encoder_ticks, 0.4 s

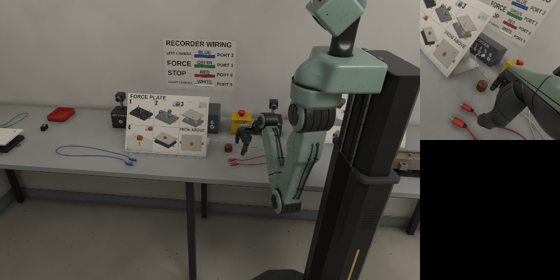R joints 81 4 130 11 -90 5, 229 -466 891, 22 -7 -97, 20 -97 11, 48, tips 19 10 149, 19 102 150, 8 53 89, -13 49 80. Torso joints 578. Base. Camera 414 885 1720, -2 -86 -51, -100 2 0
2965,2094,3522,2172,1024,2107,48,19,10,149,19,102,150,8,53,89,-13,49,80,578,0,0,2048

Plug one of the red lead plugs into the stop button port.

2897,1976,3528,2124,1302,2116,48,20,10,149,19,102,150,8,53,89,-13,49,80,578,0,0,2048
